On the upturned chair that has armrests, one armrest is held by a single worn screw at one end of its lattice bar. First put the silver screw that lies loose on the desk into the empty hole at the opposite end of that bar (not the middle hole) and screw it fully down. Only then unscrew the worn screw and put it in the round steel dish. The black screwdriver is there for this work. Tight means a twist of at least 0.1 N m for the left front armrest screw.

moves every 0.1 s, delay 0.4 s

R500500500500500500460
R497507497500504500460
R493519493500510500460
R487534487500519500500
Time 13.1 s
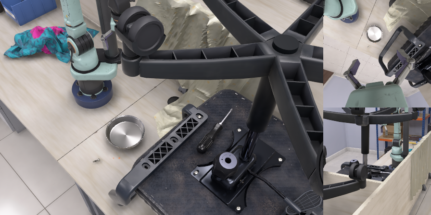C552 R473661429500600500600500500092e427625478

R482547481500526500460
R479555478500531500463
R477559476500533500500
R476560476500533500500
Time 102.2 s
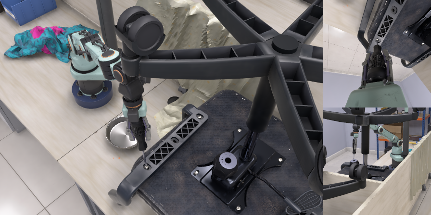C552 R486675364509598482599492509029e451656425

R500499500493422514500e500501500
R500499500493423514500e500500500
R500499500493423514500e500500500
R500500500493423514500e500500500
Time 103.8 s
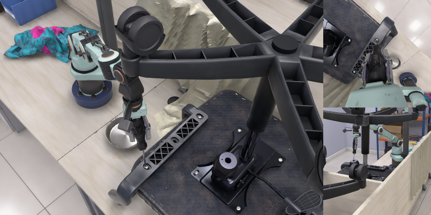C552 R486675364509598482401507485029e451656424

hold
R500502500
R500505500500502500500
R500505500501508499500
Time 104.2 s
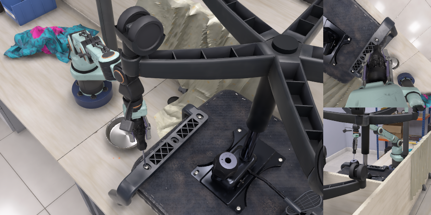C552 R486675364509598483402506483029e452657424

R500504500502518497500
R500503500504537494500
R500503500505552492500
R500503500505552492500
R500503500504543493500
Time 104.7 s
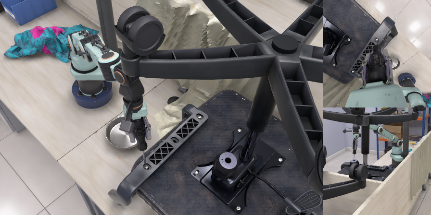C552 R486676364509598483401507487029e451655425

R500503500503534495500
R500500500500500500500
hold
hold
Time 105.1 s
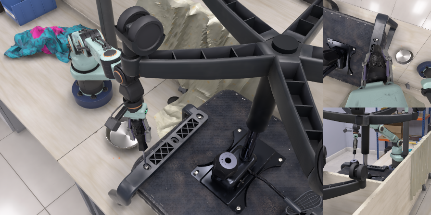C552 R486676364509598483405514529029e451653427

hold
hold
hold
R501501500
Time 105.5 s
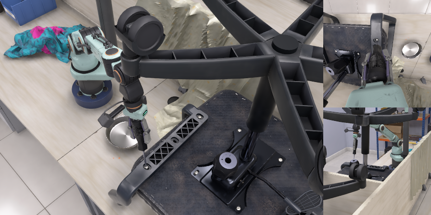C552 R486676364510598483411516543028e451652428

R501503500500501501500
R501503500501507500500
R501503499502515498500
R501503499503525496500
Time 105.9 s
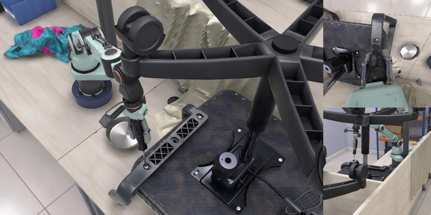C552 R486676364510598483410516540028e451652427

R501503499504532494500
R500503500504536494500
R500503500504538493500
R500503500504539493500
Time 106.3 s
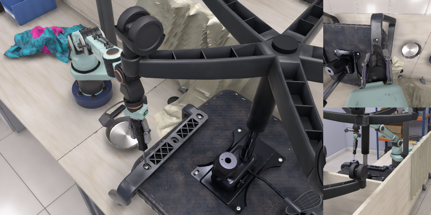C552 R486676364509598482414516548028e452653428

R500503500504540493500
R501503500504540494500
R500503500504539494500
R500503500504539494500
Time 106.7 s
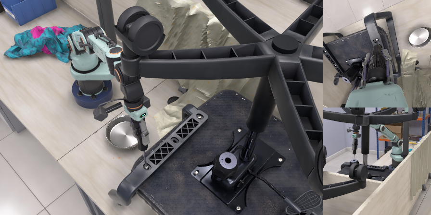C552 R486676364509598483438519576028e452652428

R500503500504539493500
R500503500505540493500e509512495
R500503500505539493500
R500503500505539494500
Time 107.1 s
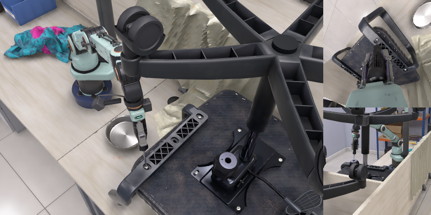C552 R486676364509598482476520595028e454652429

R501503500504539494500e505508496
R501503500504539494500e502503499
R500504500504539493500
R500504500505539493500e500500500
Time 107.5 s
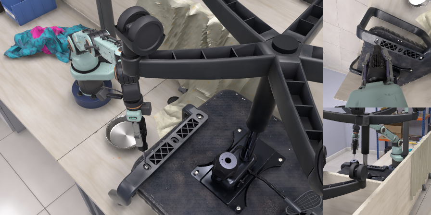C552 R486676364509598482524515596028e456656428

R500504500505539493500e501502498
R500503500505540493500e500502498
R500504500505538493500e500502499
R500504500504528495500e500501499
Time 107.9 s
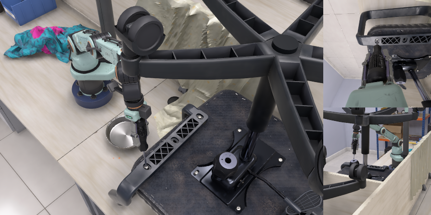C552 R486676364509598482557510582028e457656428

hold
hold
hold
hold
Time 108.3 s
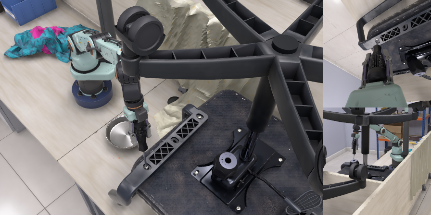C552 R486676364509598482585502552028e457656427

hold
R500497502500501499500
R501491505499504498500
R510488516501521493500
R521487528504539488500
